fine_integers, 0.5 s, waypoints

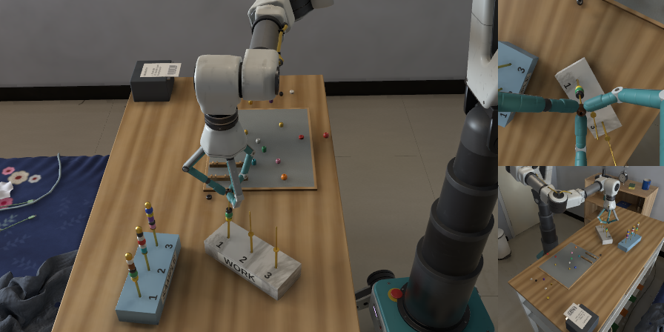R 549 57 948, 0 0 -100, -97 25 0, 8, tips 0 -10 167, 9 5 167, -10 5 167. Base. Camera 552 836 1729, -4 -75 -66, -100 9 -4
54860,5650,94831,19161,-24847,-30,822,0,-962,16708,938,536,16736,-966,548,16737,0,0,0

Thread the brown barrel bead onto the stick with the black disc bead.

54913,5688,93817,19158,-24851,-25,0,0,-779,16602,680,434,16597,-695,423,16595,-1,3,0
